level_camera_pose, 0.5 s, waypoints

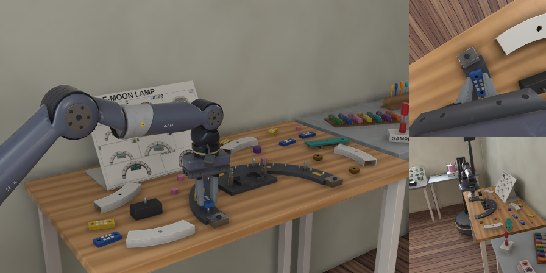R -2 564 1159, 1 100 -1, -92 0 -38, 25. Base. Camera 612, 0 32 95, 100 1 0
R499641540501600499408500462025 B500500500

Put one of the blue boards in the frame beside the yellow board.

R499642540501600500408501462022
